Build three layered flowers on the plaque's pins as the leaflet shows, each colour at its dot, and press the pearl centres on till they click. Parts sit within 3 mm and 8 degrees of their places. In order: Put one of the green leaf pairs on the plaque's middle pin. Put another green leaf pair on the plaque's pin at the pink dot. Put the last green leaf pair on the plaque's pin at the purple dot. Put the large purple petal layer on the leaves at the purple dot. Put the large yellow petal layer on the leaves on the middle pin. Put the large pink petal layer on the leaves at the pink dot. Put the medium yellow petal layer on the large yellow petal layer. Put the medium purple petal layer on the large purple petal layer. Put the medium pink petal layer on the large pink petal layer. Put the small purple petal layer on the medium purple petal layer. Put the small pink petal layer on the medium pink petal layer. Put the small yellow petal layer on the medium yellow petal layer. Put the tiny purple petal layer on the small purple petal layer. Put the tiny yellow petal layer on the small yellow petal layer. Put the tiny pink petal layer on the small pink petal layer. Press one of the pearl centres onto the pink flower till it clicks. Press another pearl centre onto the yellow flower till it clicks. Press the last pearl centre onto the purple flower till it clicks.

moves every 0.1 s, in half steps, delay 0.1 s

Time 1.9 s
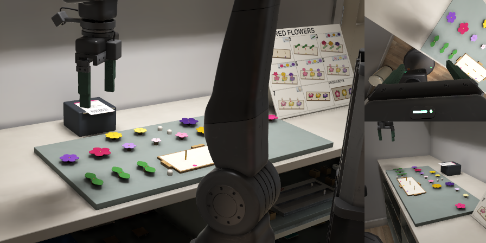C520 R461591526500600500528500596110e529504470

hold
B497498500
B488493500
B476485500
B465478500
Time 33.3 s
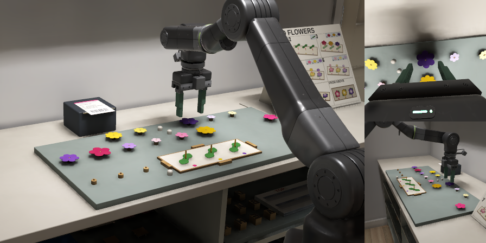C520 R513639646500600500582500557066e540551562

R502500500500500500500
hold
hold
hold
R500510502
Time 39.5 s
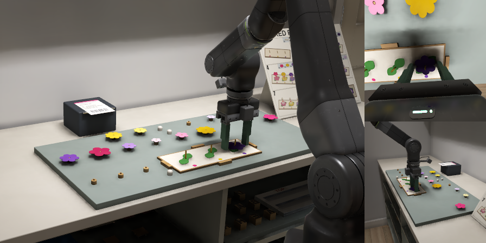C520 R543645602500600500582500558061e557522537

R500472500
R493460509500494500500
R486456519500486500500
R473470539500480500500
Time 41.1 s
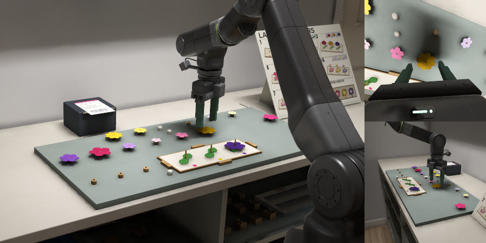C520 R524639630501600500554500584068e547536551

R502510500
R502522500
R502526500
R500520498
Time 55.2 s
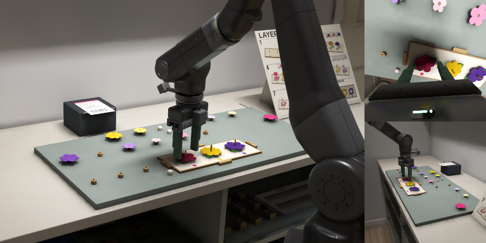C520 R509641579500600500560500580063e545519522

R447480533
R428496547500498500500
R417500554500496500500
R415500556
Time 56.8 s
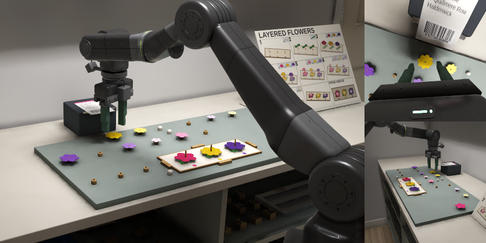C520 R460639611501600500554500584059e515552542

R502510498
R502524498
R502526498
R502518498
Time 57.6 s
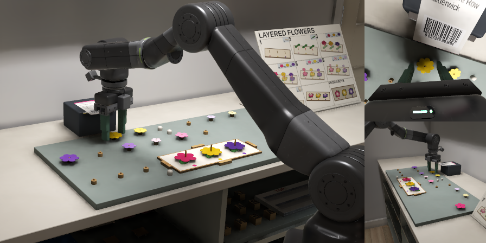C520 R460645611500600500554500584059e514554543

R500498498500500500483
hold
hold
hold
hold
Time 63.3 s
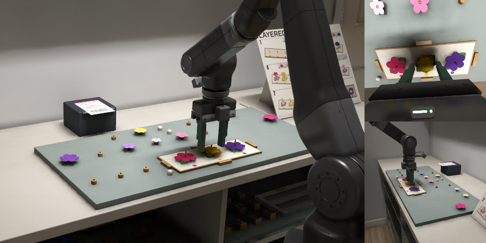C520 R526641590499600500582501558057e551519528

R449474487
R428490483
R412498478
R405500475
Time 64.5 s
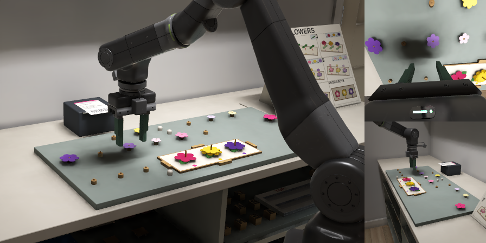C520 R472636578501600500582500558057e527528522

R403498475
R405498477
R414502478
R426506483
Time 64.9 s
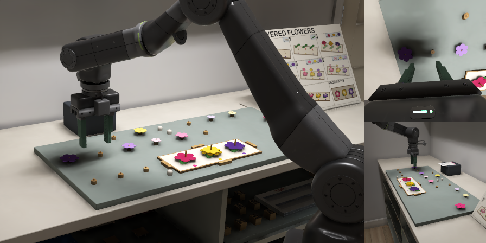C520 R450636572500600500582500558057e515537520

R449508487
R469510491
R486508495
R496506498
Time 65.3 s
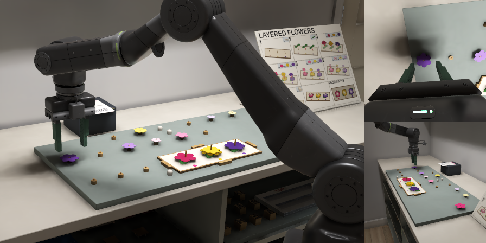C520 R438638569500600500582500558057e507544519

hold
hold
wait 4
R502500500
hold
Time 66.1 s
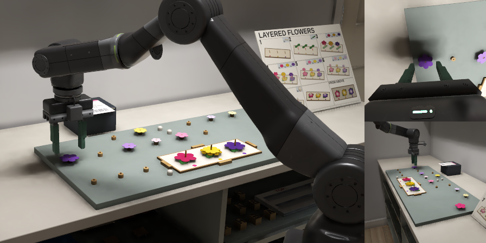C520 R437639569500600500582500558057e507545519

R502498500
hold
R502500498
R502512498
R502522500
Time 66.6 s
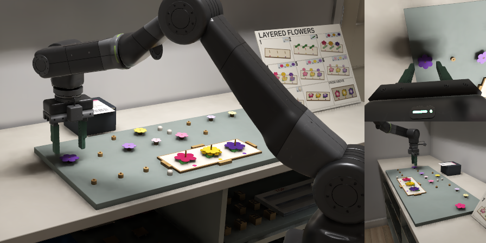C520 R437640569500600500582500558057e507545519

R502524500
R502520500
R502512498
hold
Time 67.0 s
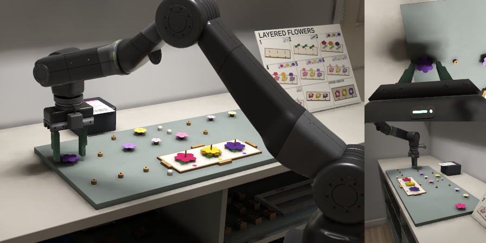C520 R437645570500600500582500558057e505547520

hold
R500498500500500500484
hold
hold
R502498498
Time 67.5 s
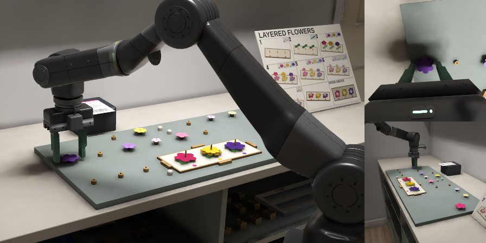C520 R437645570500600499582500558057e505547520

hold
hold
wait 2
R502490500
R504480500502502500500
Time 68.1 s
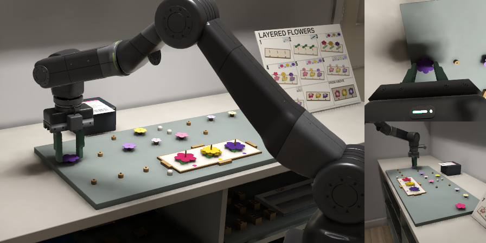C520 R437645569500600499582500558043e505547520

R514468503502504500500
R529464505500508500500
R556466515500512500500
R578474521500512500500
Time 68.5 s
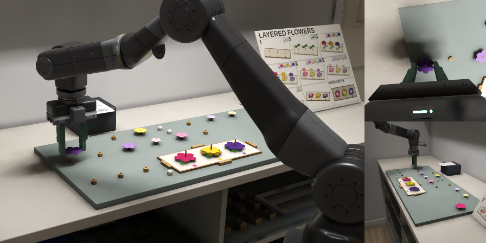C520 R440640570500600500584500555043e508543520

R595484527500512500500
R603494531500514500500
R607498530500514500500
R607498528500512500500
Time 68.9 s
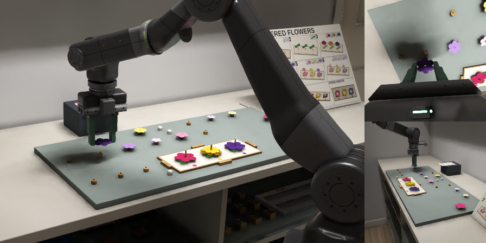C520 R460636576500600500589500546043e520533521

R607498530500512500500
R607498530500514500500
R607498530500514498500
R607498528500512498500
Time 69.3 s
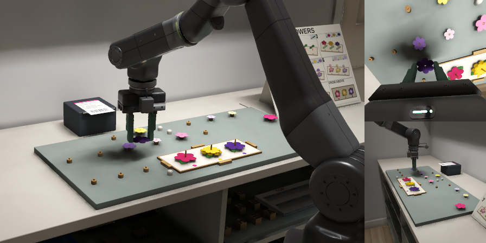C520 R483636584499600500593501537043e532526524

R605498528500512500500
R605498530500514500500
R607498530500514498500
R607498530502512498500
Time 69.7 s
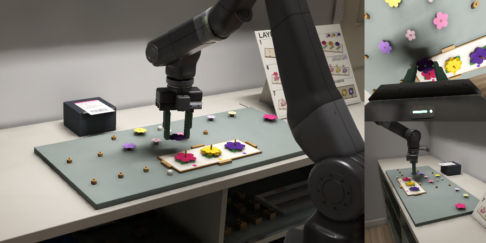C520 R506636591499600499596501528043e544522527

R607498528502512500500
R605498528500514500500
R593500526500514498500
R578502521500512498500
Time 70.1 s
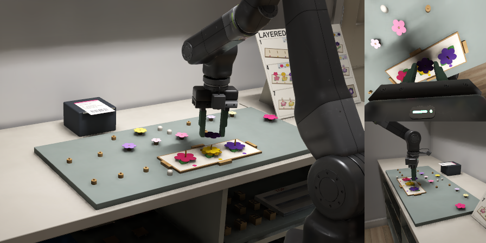C520 R529636598499600500598501518043e554519530

R558504515502510500500
R537504509502510500500
R516502503
R506502499500502498500
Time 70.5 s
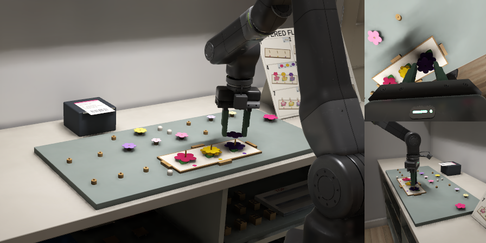C520 R542637602499600500600501510043e559519532

hold
hold
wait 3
R498498498
hold
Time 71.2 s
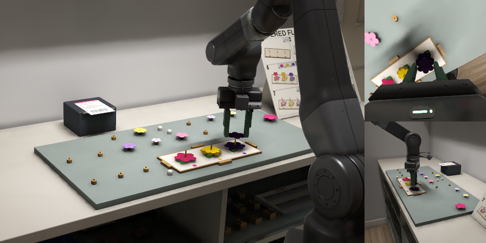C520 R543638602500600500600500509043e559519533

hold
hold
R500504498
R502508498
R502510498
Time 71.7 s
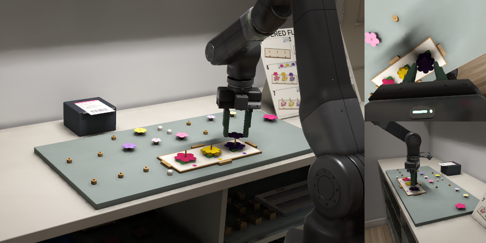C520 R543638602500600500600500509043e559519533

R500512498
R500514498
R500514498
R502514498
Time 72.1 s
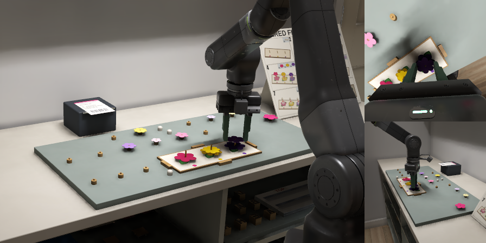C520 R543641602500600500600500509043e558520534

R502512498
R500508498
R500504498
hold
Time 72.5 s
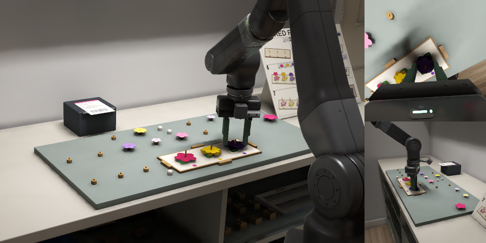C520 R543644602500600500600500509043e557521536

hold
hold
R500498498500498500508
hold
hold
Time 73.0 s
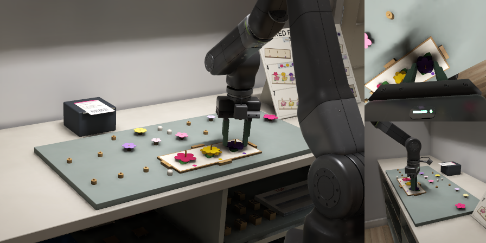C520 R543644602500600500600500509043e557521536

hold
hold
hold
R502492498500500500507
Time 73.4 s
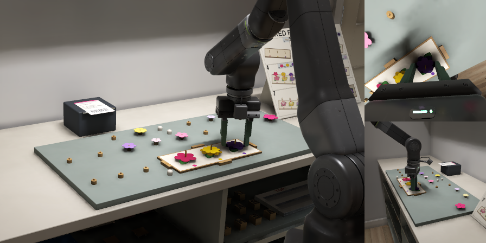C520 R543644602500600500600500510051e557522536

R502480498
R504468504
R509462515500498500500
R519468534500494500500
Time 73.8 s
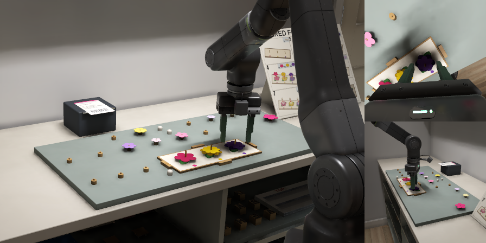C520 R543640602500600500600500510058e558520534

R531484557500494500500
R541496577500494500500
R546500586500492500500
R550500590502492500500
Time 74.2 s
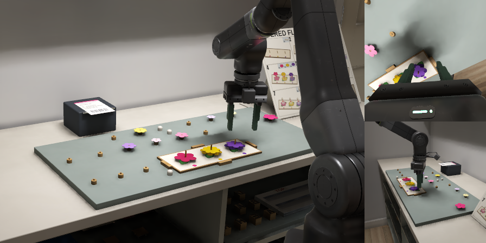C520 R549636614500600499599500514058e561523540

R551500592502492500500
R551498592500494500500
R551498592500494500500
R551498592502492500500
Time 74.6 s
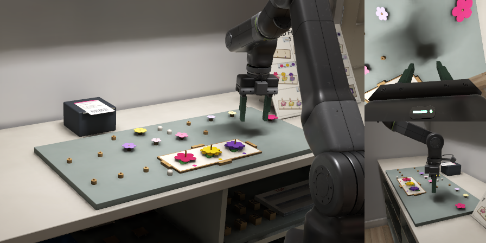C520 R560636635500600499598500520058e565533554

R549498592502492500500
R546500586502494500500
R541504575502494500500
R531508557502494500500
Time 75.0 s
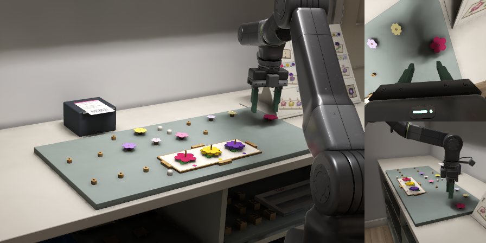C520 R571636655500600499597500525058e569546568

R522510538500494500500
R512510521
R507508507502498500500
R502504502
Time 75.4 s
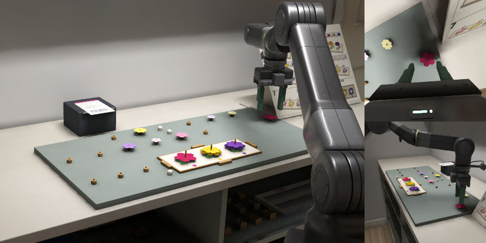C520 R576639665500600499596500529058e571556575

hold
hold
hold
R502510502
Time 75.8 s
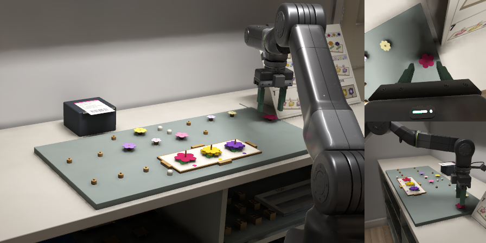C520 R576639665500600500596500529058e571557576

R504522504
R504526504
R502520500
R500512498
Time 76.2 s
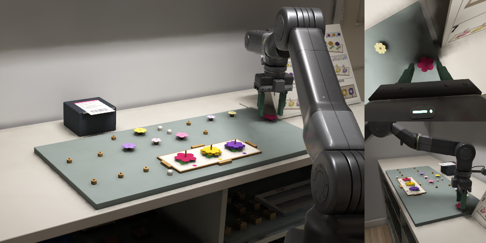C520 R577644666500600500596500529058e571559577

hold
R500500498
R500500498500500500484
hold
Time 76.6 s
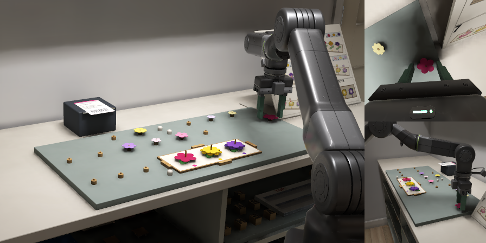C520 R576645666500600500596500529058e571560577

hold
hold
hold
hold
R502488498
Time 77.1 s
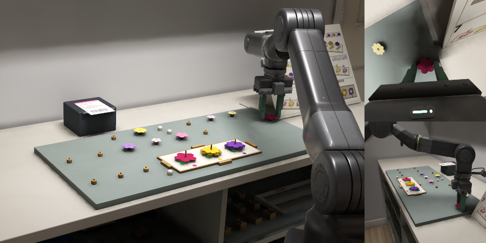C520 R576645666500600500596500529045e571560578

R500478496
R493470487500496500500
R481464474500490500500
R466464453500486500500
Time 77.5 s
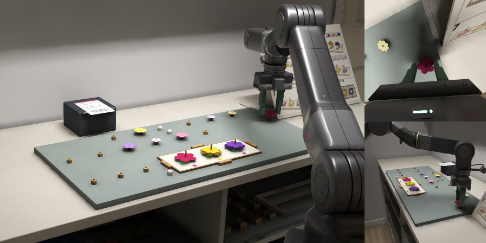C520 R575641665500600500595500531045e571557576

R450472434500484500500
R439484421500484500500
R434494414500484500500
R433498410500484500500
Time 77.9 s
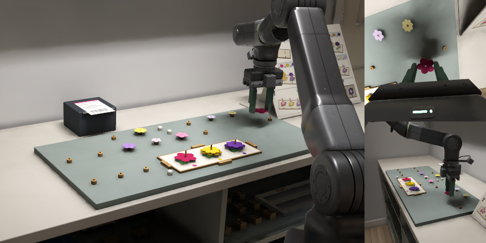C520 R564636650500600500591500542045e567544566

R433498410500484500500
R432498412498486500500
R432498412498486500500
R433498410500484500500
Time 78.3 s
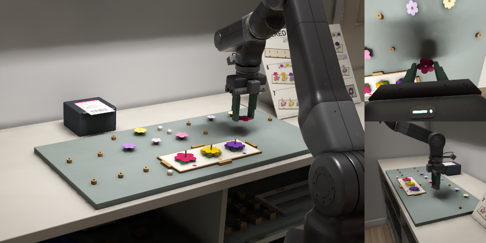C520 R549636631500600500585500552045e560532553

R433498410500484500500
R434498412500484502500
R432498412498484502500
R432498412498484500500
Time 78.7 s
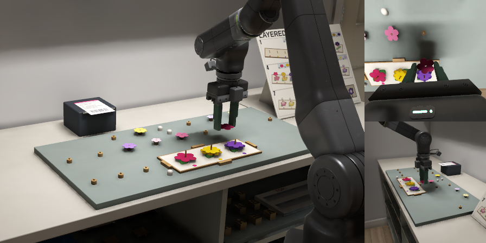C520 R534636611500600500578500563045e555524540

R434498412500484500500
R433498410500484500500
R434498412500484500500
R441500421500486500500
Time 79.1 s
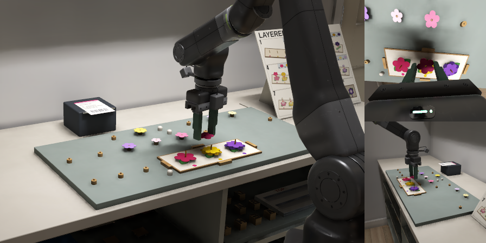C520 R519636592501600500570499572045e550519528

R452502432498486502500
R465504451498486502500
R477504470500488500500
R489504485
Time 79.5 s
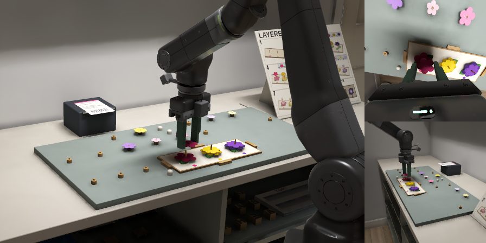C520 R510637579500600500562500579045e547517520

R497502494
hold
R502500498
hold
hold
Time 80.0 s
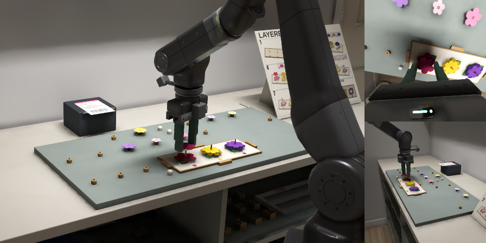C520 R509638578500600500561500580045e546517520

R500502498500498500500
R500506500
R502510500
R502512498
R502514498
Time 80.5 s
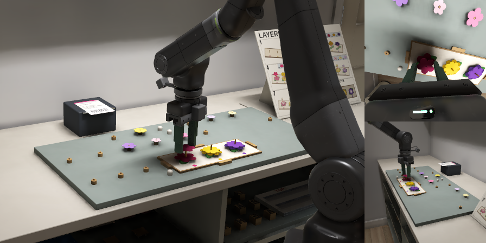C520 R509639578501600500560500580045e545518520

R500514498
R502514498
R502512498
R502508498
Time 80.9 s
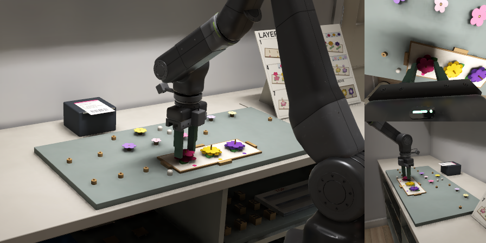C520 R509643578500600500560500580045e544519522

hold
R500500498
hold
hold
R502498498
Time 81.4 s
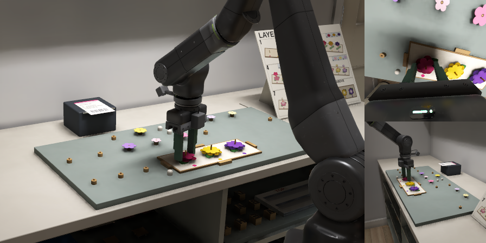C520 R509644578500600500560500580045e543520522

hold
hold
hold
R502498498
hold
hold
R502498500500500500509
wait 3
R502492498
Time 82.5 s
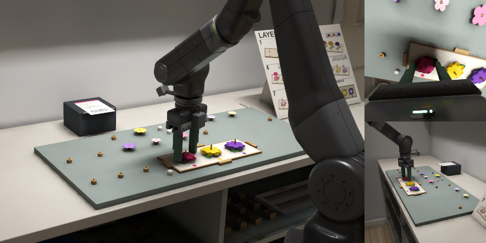C520 R509644578500600500560500580054e543520522

R502480498
R496468500500502502500
R486462503500506502500
R469468511500510500494
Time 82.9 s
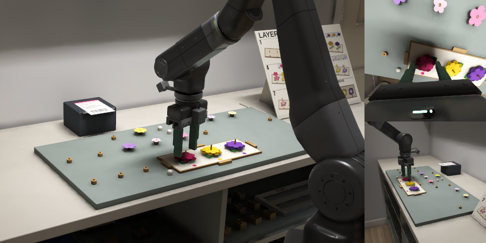C520 R509640579500600500560500580054e545518521

R450484519500514500500
R434496526500516500500
R425500531500516500500
R421498533500516500500
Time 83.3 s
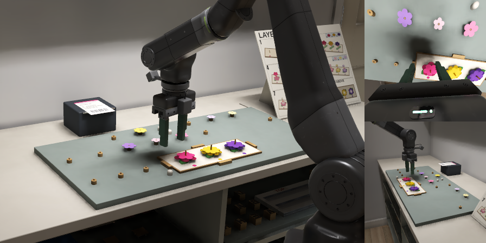C520 R498636583500600500568500573054e541521522

R421498533500516500500
R427500531500514502500
R434504526500514502500
R450506519502514500500
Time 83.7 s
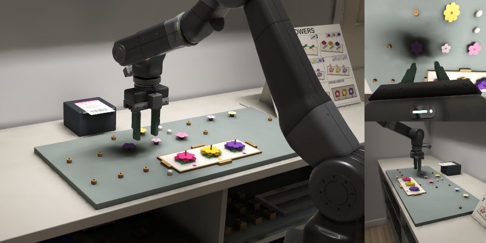C520 R481636590500600499576500565048e530529528

R465510513502512500500
R480510506500508502500
R492508503500504502500
R500504500
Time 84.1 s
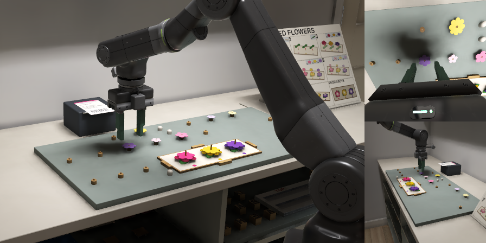C520 R472639593500600500581500558048e524535531

hold
hold
hold
R500510498
R500522498
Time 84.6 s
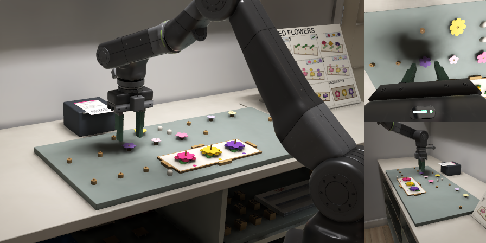C520 R472639594500600500582500558048e524535531

R502526498
R502518498
R502510498
R502506498
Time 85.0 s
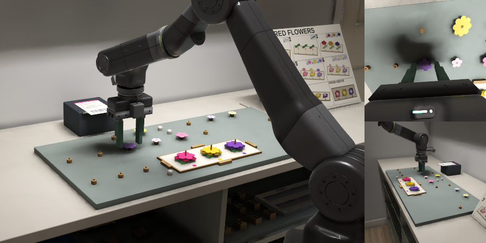C520 R472644594500600500582500558048e523537532

hold
hold
R500498498500500500484
hold
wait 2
